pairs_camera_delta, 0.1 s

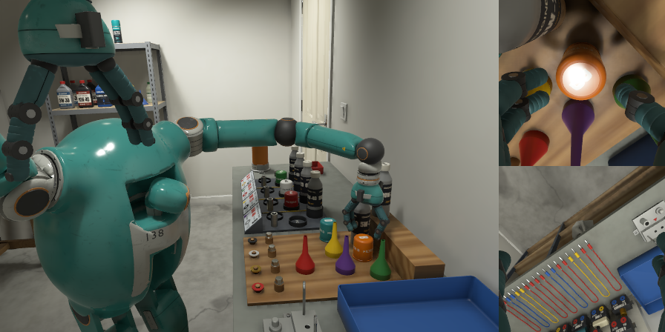R -176 -21 368, 4 96 29, 50 -27 82, 126, tips 0 -75 146, 12 74 147, -12 74 147. L 332 184 963, 4 95 30, 67 20 -72, 60, tips 0 39 145, 12 -38 147, -12 -38 147. Base. Camera 572, -4 -96 -29

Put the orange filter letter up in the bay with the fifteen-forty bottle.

R: position x=+0 y=+0 z=+0 | L: position x=+0 y=+7 z=+2 grip=+1 thumb thumb_x=+0 thumb_y=+0 thumb_z=+0 index index_x=+0 index_y=-1 index_z=+0 middle middle_x=+0 middle_y=+0 middle_z=+0 | base forward=+0 left=+0 turn_left=+0.0
